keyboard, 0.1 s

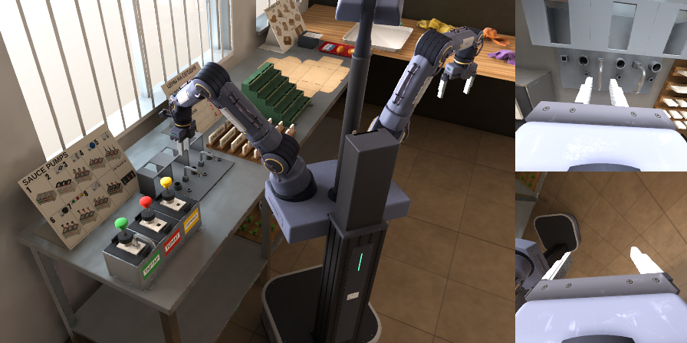R 773 855 1595, 0 100 0, 95 0 30, 110. L -292 1057 1488, -5 100 2, 46 0 89, 32. Base. Camera 1232, 0 62 79, 100 0 0

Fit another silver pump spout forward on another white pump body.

L> f14
